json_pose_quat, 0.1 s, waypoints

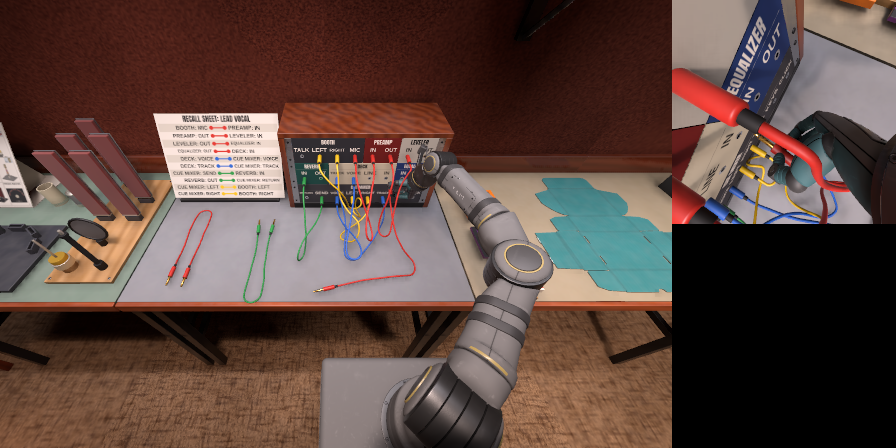R 665 -14 135, 42 79 -44, 3 -50 -87, 1, tips 15 29 90, 16 48 92, 5 37 52. Base. Head 0 49. Camera 18 158 710, 66 0 -75, 0 -100 0
{"arm": {"position": [0.665, -0.014, 0.135], "rotation": [0.492, -0.844, 0.097, -0.193], "gripper": 0.001, "thumb": [0.015, 0.029, 0.090], "index": [0.016, 0.048, 0.092], "middle": [0.005, 0.037, 0.052]}, "base": [0.000, 0.000, 0.000], "head": [-0.001, 0.851]}

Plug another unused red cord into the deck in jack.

{"arm": {"position": [0.674, -0.004, 0.135], "rotation": [0.492, -0.843, 0.097, -0.194], "gripper": 0.000, "thumb": [0.015, 0.034, 0.088], "index": [0.017, 0.043, 0.090], "middle": [0.005, 0.038, 0.052]}, "base": [0.000, -0.001, 0.000], "head": [0.004, 0.851]}
